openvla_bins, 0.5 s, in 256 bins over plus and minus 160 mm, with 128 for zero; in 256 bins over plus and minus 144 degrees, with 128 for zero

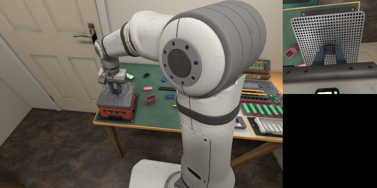R -123 -15 622, 0 67 75, -99 -8 7, 25. Base. Head 8 48. Camera 579, 0 -67 -74

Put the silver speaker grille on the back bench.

128 122 121 128 128 128 3 128 128 128 128 128
